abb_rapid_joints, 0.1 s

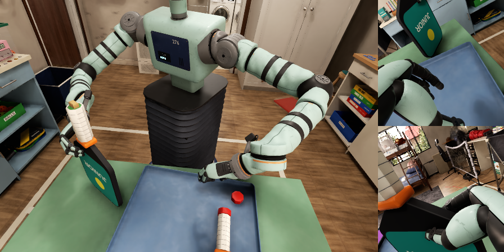R joints 57 32 -50 93 -158 29 -83, 588 68 186, 5 94 -34, 100 -5 0, 8, tips 14 28 104, 18 48 105, 5 49 105. L joints 8 84 -8 99 140 -71 -25, 406 389 115, -21 -20 -96, -66 75 -1, 34, tips 12 -7 105, 13 -71 106, 5 -36 62. Torso joints 191. Base. Camera 756 525 599, -66 -43 -62, -57 82 5
T_ROB_R: MoveAbsJ [57.4,31.9,-50.2,93.0,-158.5,29.4,-82.6], vmax, fine, tool0;
T_ROB_R: g_MoveTo 7.8;
T_ROB_R: Set_thumb [13.8,28.2,104.4];
T_ROB_R: Set_index [17.8,48.3,105.4];
T_ROB_R: Set_middle [4.7,49.0,105.2];
T_ROB_L: MoveAbsJ [7.5,83.6,-8.4,99.5,139.7,-71.0,-24.7], vmax, fine, tool0;
T_ROB_L: g_MoveTo 33.9;
T_ROB_L: Set_thumb [12.5,-7.2,104.6];
T_ROB_L: Set_index [13.1,-71.1,105.8];
T_ROB_L: Set_middle [5.3,-36.4,62.1];
Set_torso [190.8];
Set_base [0.0,0.0,0.0];

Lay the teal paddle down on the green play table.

T_ROB_R: MoveAbsJ [57.3,31.8,-50.3,92.8,-158.5,29.4,-82.6], vmax, fine, tool0;
T_ROB_R: g_MoveTo 0.0;
T_ROB_R: Set_thumb [16.7,60.2,88.3];
T_ROB_R: Set_index [16.3,26.1,94.4];
T_ROB_R: Set_middle [4.4,37.8,99.3];
T_ROB_L: MoveAbsJ [-3.2,82.5,-1.0,99.4,137.5,-70.6,-37.8], vmax, fine, tool0;
T_ROB_L: g_MoveTo 33.8;
T_ROB_L: Set_thumb [12.3,-7.2,104.6];
T_ROB_L: Set_index [13.1,-70.9,105.8];
T_ROB_L: Set_middle [5.3,-36.4,62.0];
